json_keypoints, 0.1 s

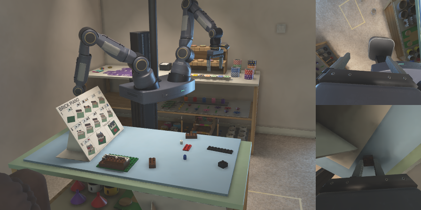R -56 -545 43, 0 0 -100, -29 -96 0, 31. L 271 264 317, 0 0 -100, 0 -100 0, 110. Base. Camera 1549 -1301 719, -73 61 -31, 65 76 -3
{"right": {"points": [-55.8, -544.6, 163.2, -48.6, -520.3, 43.2, -63.3, -568.7, 43.2]}, "left": {"points": [270.9, 263.7, 437.3, 270.8, 198.8, 317.3, 270.8, 328.8, 317.3]}, "base": [0.0, 0.0, 0.000]}

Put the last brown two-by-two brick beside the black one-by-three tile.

{"right": {"points": [-56.1, -544.5, 163.2, -51.4, -528.6, 43.2, -61.1, -560.7, 43.2]}, "left": {"points": [270.7, 263.9, 437.3, 270.6, 198.9, 317.3, 270.6, 328.9, 317.3]}, "base": [0.2, 0.2, 0.000]}
